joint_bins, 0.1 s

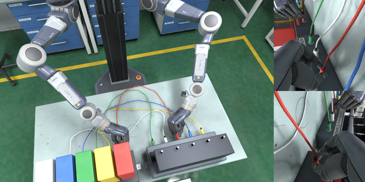R joints 24 90 -129 65 42 8 -1, 682 -74 47, 76 0 -65, 0 100 0, 0, tips 17 37 123, 16 58 125, 7 44 63, -10 43 57, -22 42 51. L joints 40 84 -119 61 -5 22 29, 684 191 46, 76 -1 -65, 1 100 0, 0, tips 17 -36 124, 16 -57 126, 7 -45 63, -10 -43 56, -22 -42 51. Torso joints 587. Base. Camera 878 -53 943, -46 11 -88, 22 97 0

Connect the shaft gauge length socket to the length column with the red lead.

126 128 125 124 128 131 131 1 128 128 128 128 128 128 128 128 128 128 128 128 128 128 128 126 127 128 124 128 130 128 0 128 128 128 128 128 128 128 128 128 128 128 128 128 128 128 128 128 128 128
